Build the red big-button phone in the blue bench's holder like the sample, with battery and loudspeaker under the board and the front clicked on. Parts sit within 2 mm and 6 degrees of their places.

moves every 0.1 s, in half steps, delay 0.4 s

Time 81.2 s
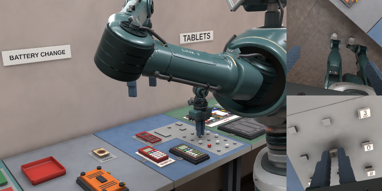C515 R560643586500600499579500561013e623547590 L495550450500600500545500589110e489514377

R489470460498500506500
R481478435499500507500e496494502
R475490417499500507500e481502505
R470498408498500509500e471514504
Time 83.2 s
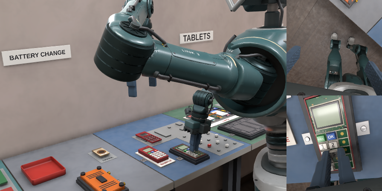C515 R544638535484599495578516560013e601558589 L495550450500600500545500589110e489514377

R503506500
R504502501
R504502501
R503500500502500501504
hold
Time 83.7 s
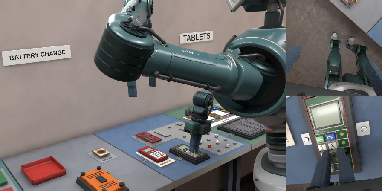C515 R544639535484599495578516560013e601559589 L495550450500600500545500589110e489514377

R500500500500500500500
R499494502
R500486503
R510486510
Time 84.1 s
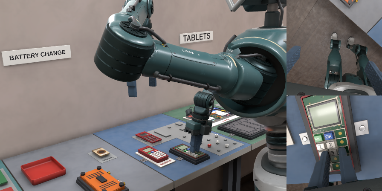C515 R545639535484599495578516561017e602559589 L495550450500600500545500590110e489514377

R523492522500500497504
R546498545501500493500
R564500563503500490500
R575500572503500487500
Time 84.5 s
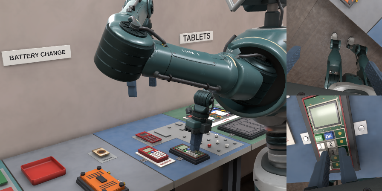C515 R546637536484599495578516561017e604557590 L495550450500600500545500590110e489514377

R578500575503500487500
R574500571502500488500
R567502563500500490500
R555506553502500491500
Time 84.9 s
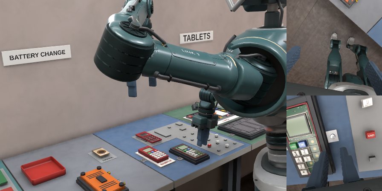C515 R559637549491599496579510561021e619550590 L495550450500600500545500589110e489514377

R541512539504500493500
R522516521
R508516509
R502512501
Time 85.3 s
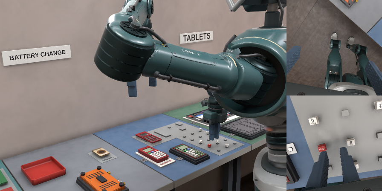C515 R573637563498600498579503561021e633542587 L495550450500600500545500590110e489514377

hold
hold
hold
R497508500
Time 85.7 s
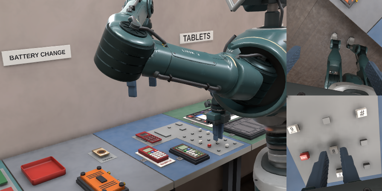C515 R576640565500600499579501561021e634542587 L495550450500600500545500590110e489514377

R497514500
R500510500
R500504500
hold
hold
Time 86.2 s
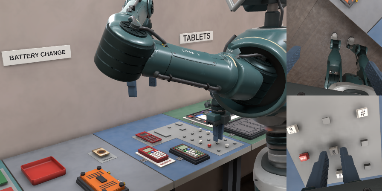C515 R576641565500600499579501561021e633543587 L495550450500600500545500590110e489514377

R500500500498500499489
hold
hold
hold
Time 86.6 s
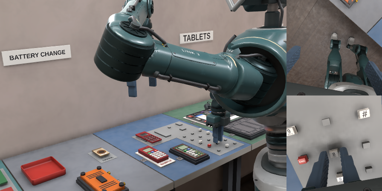C515 R576642565500600499579501561021e633543587 L495550450500600500545500589110e489514377

R500498500
R500486500
R497474495
R481470476500500503500
R460474457499500507500
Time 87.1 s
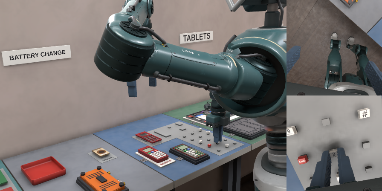C515 R576642565500600498579501561013e633543587 L495550450500600500545500589110e489514377

R444486439498500512500e455518514
R435496428498500512500
R432498426497500510500
R436500427497500510500
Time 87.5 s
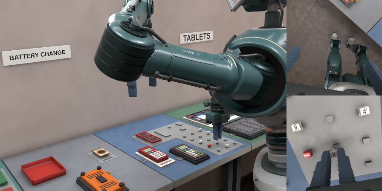C515 R573637562499600498579502561013e632543588 L495550450500600500545500589110e489514377

R441500433497500510500
R449500442498500509500
R458502453499500507500
R468504463498500506500
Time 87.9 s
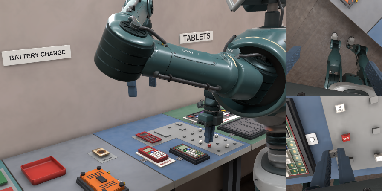C515 R559636546491599496579510561013e616551590 L495550450500600500545500590110e489514377

R479508478
R489510488500500503500
R497508495
hold
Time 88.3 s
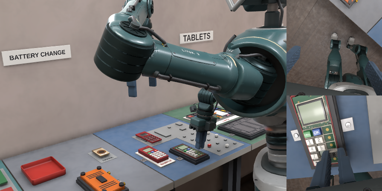C515 R549636534485599495578515560013e604557589 L495550450500600500545500589110e489514377

hold
hold
R499504502e494496501
R500506500
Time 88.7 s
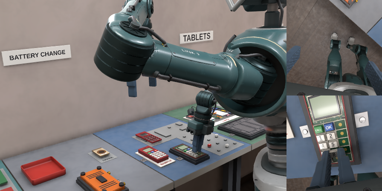C515 R546638532483598495578516560013e602559589 L495550450500600500545500589110e489514377

R503504500
R506504499
hold
R503500500500500500504
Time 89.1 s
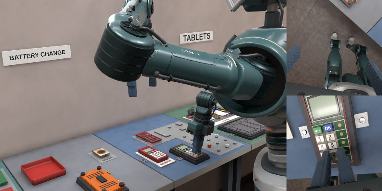C515 R546639532483598495578516560013e601559589 L495550450500600500545500590110e489515377

hold
hold
hold
hold
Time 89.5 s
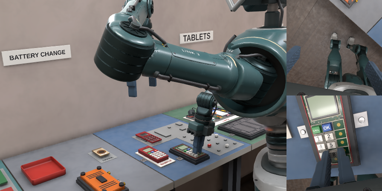C515 R547639532483598495578517560015e602559589 L495550450500600500545500590110e489514377

R497494500
R497488503
R506488515500500497500
R513492531500500497504
R521496559501500496500
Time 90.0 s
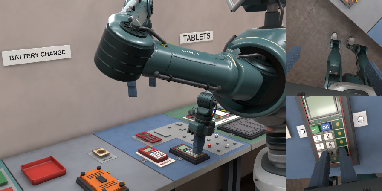C515 R547639532483598495578517560017e602559589 L495550450500600500545500589110e489514377

R532498584502500494500
R538500596501500493500
R540500600502500491500
R540500603502500491500
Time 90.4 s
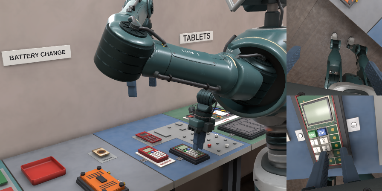C515 R550637539485599495578515561021e608554590 L495550450500600500545500589110e489514377

R540500603502500491500
R540500600502500491500
R538500599502498491500
R535500593501498493500
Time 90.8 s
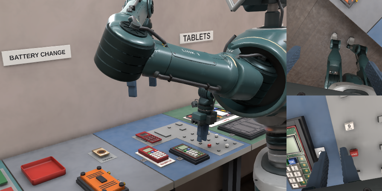C515 R558637561491600496579509561021e624546590 L495550450500600500545500589110e489514377

R531500585501500493500
R527506568502500494500
R521512551
R511516527501500498500
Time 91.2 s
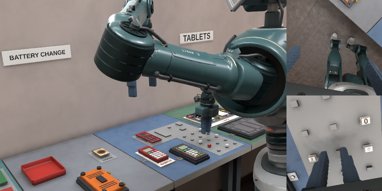C515 R566637583497600497579504561021e632542588 L495550450500600500545500590110e489514377

R504518508
R500514500501500498500
hold
hold
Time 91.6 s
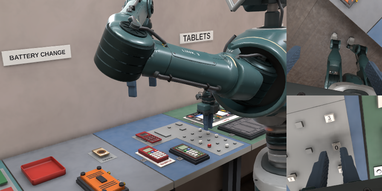C515 R571639595499600498579502561021e633542587 L495550450500600500545500590110e489514377

hold
R500508500
R500514500
R500510500
R500504500
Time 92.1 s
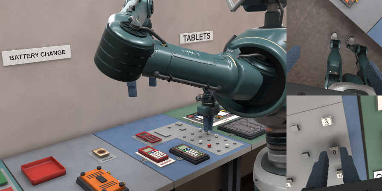C515 R571641595500600499579501561021e632542588 L495550450500600500545500590110e489514377

hold
R500500500500500500489
hold
hold
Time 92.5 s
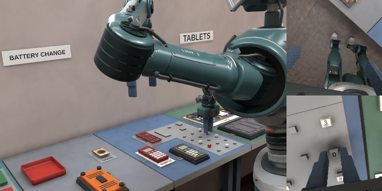C515 R571643595500600499579501561021e631543588 L495550450500600500545500589110e489514377

hold
R500492500
R501478498
R496470483499500502500
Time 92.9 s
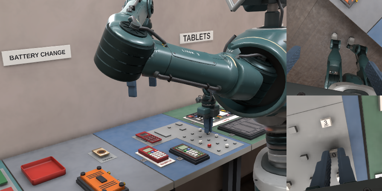C515 R571643595500600499579501561013e631543588 L495550450500600500545500589110e489514377

R486470455499500504500
R474480427499500504500
R469492412498500506500
R467500405499500507500
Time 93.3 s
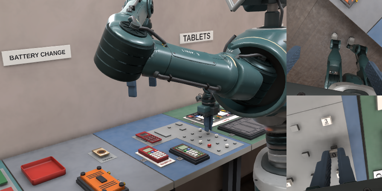C515 R571639593500600499579501561013e633542587 L495550450500600500545500589110e489514377

R468500404499500507500e468512510
R466500402498500506500e456512513
R465500404498500509500e450518511
R467500405498500509500e445528507
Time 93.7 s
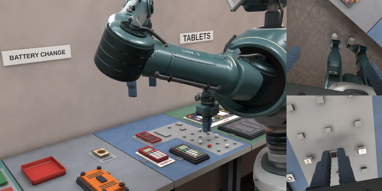C515 R564636575495600498579505561013e631543588 L495550450500600500545500590110e489514377

R467500405498500506500
R468500409498500506500
R472500417499500507500
R475500430498500506500
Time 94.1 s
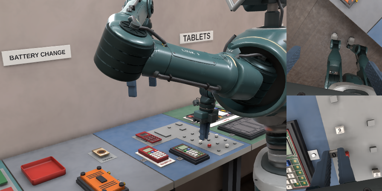C515 R557636554490599496579510561013e620547590 L495550450500600500545500589110e489514377

R479502444498500506500
R486506460
R493510476
R496510489
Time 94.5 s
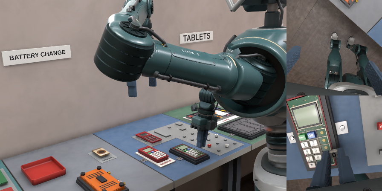C515 R551636536485599495578515561013e606555590 L495550450500600500545500590110e489514377

R498506496
hold
hold
R499504502
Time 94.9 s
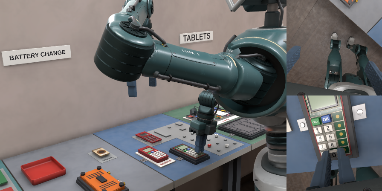C515 R549638529484599495578516561013e601559589 L495550450500600500545500589110e489514377

R499508502
R503506500
R506502499
hold
R503500500500500500504
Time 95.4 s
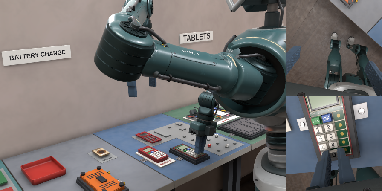C515 R548638529484599495578516561013e600560589 L495550450500600500545500589110e489514377

hold
hold
hold
hold
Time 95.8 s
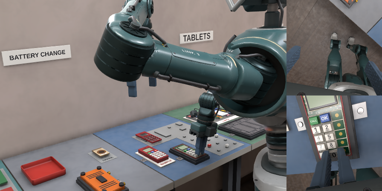C515 R549639529484599495578516561013e601560589 L495550450500600500545500589110e489514377

R497494500
R499488502
R507488514501500498500
R517492532501500496504
R533496558502500491500
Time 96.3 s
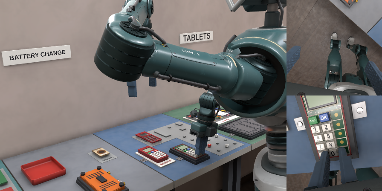C515 R549638529484599495578516561017e601560589 L495550450500600500545500590110e489514377

R546500579503500487500
R549502585503500484500
R546502579501500486500
R539506566503500487500
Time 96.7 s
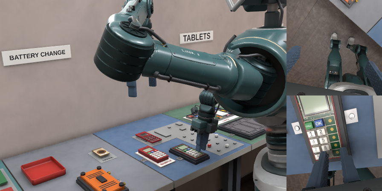C515 R553637536487599496578513561021e608555590 L495550450500600500545500589110e489514377

R529510550503500490500
R516514528
R507518511
R502512501501500498500
